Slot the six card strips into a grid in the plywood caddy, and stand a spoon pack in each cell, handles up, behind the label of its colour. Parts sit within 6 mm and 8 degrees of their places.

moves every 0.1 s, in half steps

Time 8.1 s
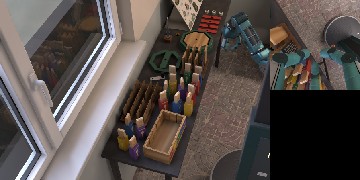C547 R595820611500600500521500402026t500479652i518511652m482511652e631793544

B520501573
B522501578
B523501582
B524502587
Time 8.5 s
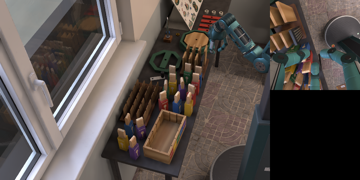C547 R576820608500600500541500409026t500479652i518511652m482511652e625793551

B525502590
R498500500 B526502591
B526502592
B526503592
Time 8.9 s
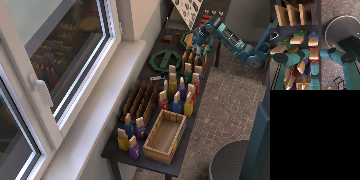C547 R557819602500600500560500420026t500479652i518511652m482511652e617793557

B525503591
B525503587
B524503582
B522502577
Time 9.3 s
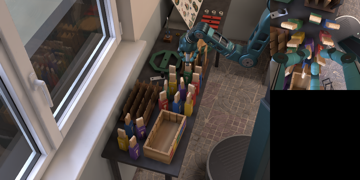C547 R539820590500600500578500437026t500479652i518511652m482511652e608793562

B521502572
B519502566
B518502559
R500500500 B515502551
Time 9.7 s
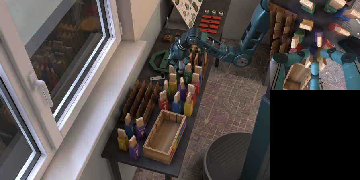C547 R525820577500600500589500455026t500479652i518511652m482511652e600793563

B513501543
R502500502 B510501534
B508501525
B506501517
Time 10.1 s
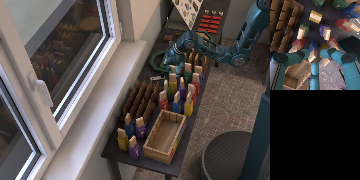C547 R521820570500600500593500464026t500479652i518511652m482511652e596793564

B503501509
hold
hold
R478508499502500504500 B500500500
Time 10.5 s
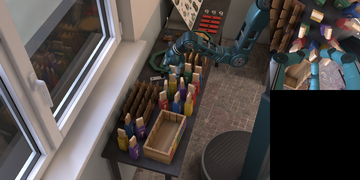C547 R520820570499600500594501465026t500479652i518511652m482511652e595793564

R454516497504500508500
R428526496505500516500
R412532495507500522500
R400538492510500529500
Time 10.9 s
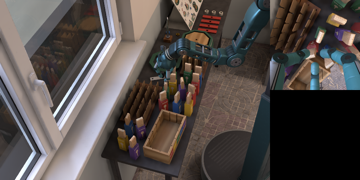C547 R504825569488599505593513465026t500479652i519511652m482511652e591792563

R398538492512500531500
R408536492510500527500
R422534493507500522500
R444530497503500516500
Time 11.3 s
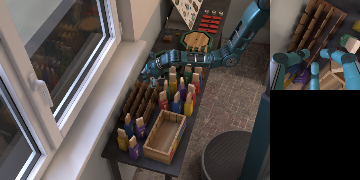C547 R486833568472595511589530466026t500479652i519511652m482511652e584790561

R464526498
R482516499502498504500
hold
hold
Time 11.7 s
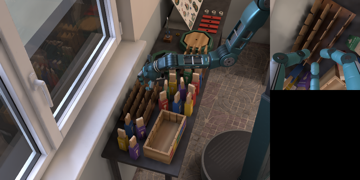C547 R482836567469595511589533467026t500479652i519511652m482511652e581789561

hold
hold
R500498502
Re500508500
Re498516500
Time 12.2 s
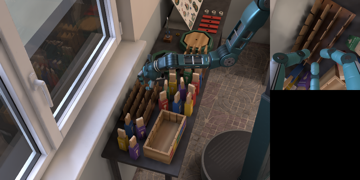C547 R482835568469594511589533467026t500479652i519511652m482511652e581789561

Re498522500
Re498524500
Re496528500
Re494532500
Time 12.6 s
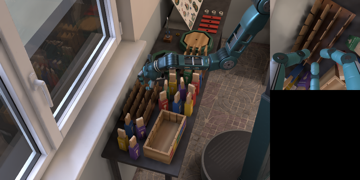C547 R482836568469594511589533467026t500479652i519511652m482511652e581794561

R500498500e494536500
Re492538500
Re490538499
Re488538499
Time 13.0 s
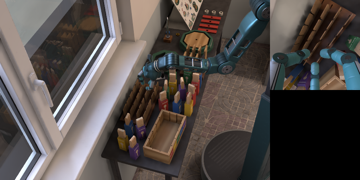C547 R482835568469594511589533467026t500479652i519511652m482511652e580802561

Re488538497
Re486538497
Re484536497
R500500500e484536497
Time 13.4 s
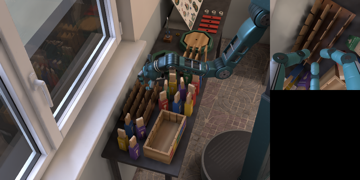C547 R482835568469594511589533467026t500479652i519511652m482511652e577810561

Re484534497
Re484530497
Re486526499
R500502500e488522499
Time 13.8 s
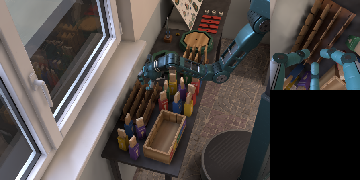C547 R482835568469594511589533467026t500479652i519511652m482511652e574817560

Re490516499
hold
Re496508500
hold
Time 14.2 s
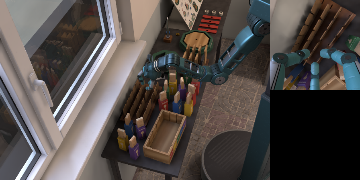C547 R482835568469594511589533467026t500479652i519511652m482511652e573819560

hold
hold
hold
R488520505
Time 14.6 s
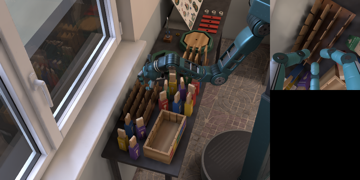C547 R482835568469594511589533467026t500479652i519511652m482511652e573820560

R475540511500502500500
R463560518
R457570521
R459572520
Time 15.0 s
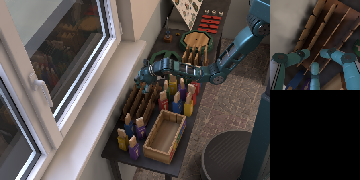C547 R475847571470595512588532467026t500479652i519511652m482511652e571819561

R463566516
R473552512
R483536509
R492520504
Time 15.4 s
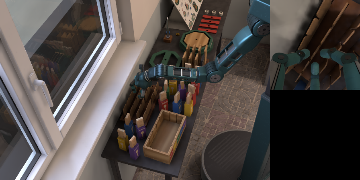C547 R469858573470595512588532467026t500479652i519511652m482511652e568817563

hold
hold
hold
R502506500t500505500i496498500m503498500
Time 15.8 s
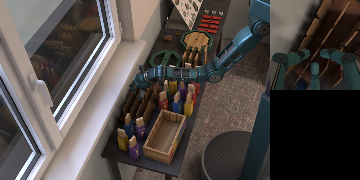C547 R469859573469594512588533467026t500479652i518511652m482511652e568817563

R500516502
R500522502t500505500m504498500
R500524500t500505500i496498500m504498500
R500518500t500505500i496498500m504498500
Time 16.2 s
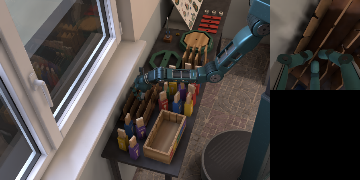C547 R469863574469594512588533467014t500486652i514508652m486508652e568817563

R500512500t500505500i496498500m504498500
Rt500505500i496498500m504498500
R500502500t500500499i496498500m504498500
Rt500500499i495497500m505497500
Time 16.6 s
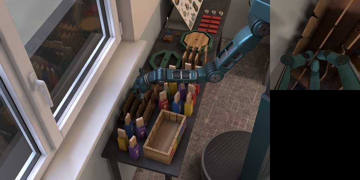C547 R469864574469594512588533467008t500488653i511506653m489506653e568817563

Ri495497499
Ri494497499m505497499
Rt500503499i497498498m503498498
Rt500507497i492495495m508495495
Rt500512495i488493492m512493492
R500498500t500513493i486492491m514492491
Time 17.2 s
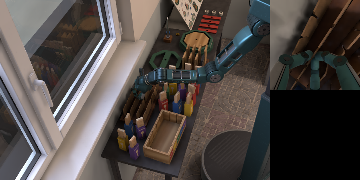C547 R469864574469594512588533467003t500487653i507504652m493504652e568817563

R498486500
R498468498500502502500
R503436488501510514500
R509410477500518526500
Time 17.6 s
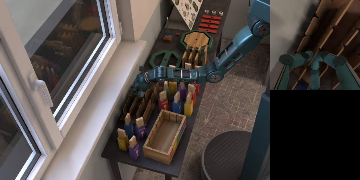C547 R469857573466593513586536464000t500489652i506503652m494503652e569817562

R518394463496518528500t500511495
R521384453493510520500
R525386443488496497500
R530398430485482475500
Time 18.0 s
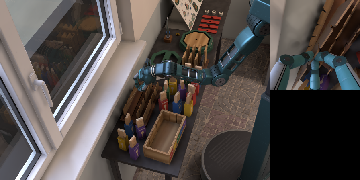C547 R473835563456589511579544457000t500489652i506503652m494503652e571819558

R539420414487476457500
R550444399491478449500
R559464391497492458500
R563478390502506468500
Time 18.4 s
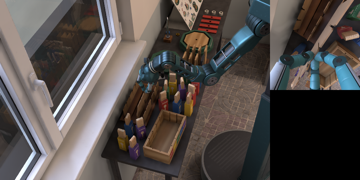C547 R482823547480598500592518465000t500489652i506503652m494503652e560809550

R567486388503512482500
R567490386504514492500
R563504388
R555520391
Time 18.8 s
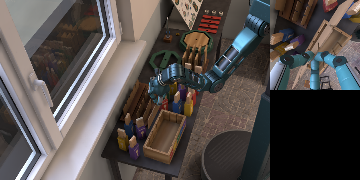C547 R497821520491599504590510458000t500489652i506503652m494503652e563807535

R525556425500500498500
R494584462
R483584489
R486564497
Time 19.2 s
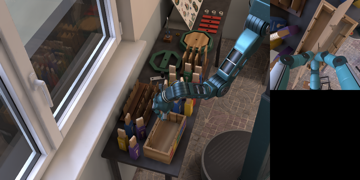C547 R499835510492600505590509458000t500489652i506503652m494503652e568810532

R494534502
hold
R500500500
hold
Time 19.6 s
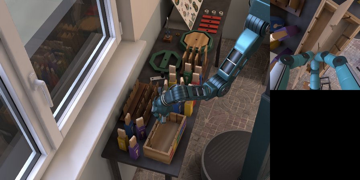C547 R498839510491600504590509458000t500489652i506503652m494503652e569811533

hold
R498502500496500498500
R498506500494500496500
R498506500496500496500
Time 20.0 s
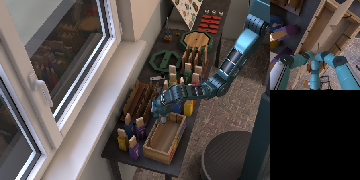C547 R498840509493600502590507458000t500489652i506503652m494503652e568810534

R500506500498500496500
R500504500
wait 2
R500500500
hold
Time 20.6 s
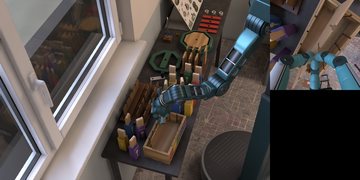C547 R498841509495600501590505457000t500489652i506503652m494503652e568810534

hold
R502502500
hold
R502506500
R500508500
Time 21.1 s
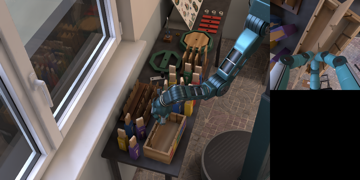C547 R498842509495600501590505457000t500489652i506503652m494503652e568810534

R500510500
R500510500
R500510500
R500508500
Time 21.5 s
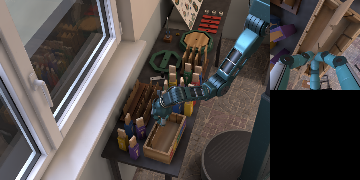C547 R498844509495600501590505458000t500489652i506503652m494503652e569811534

hold
R500502502
hold
hold
R502510500
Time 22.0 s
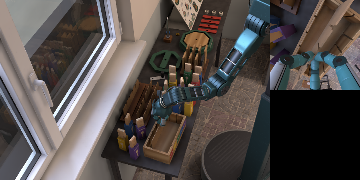C547 R498844509495600501590505457000t500489652i506503652m494503652e569811534

R502524500
R502540500498500500500
R500548500
R500554500
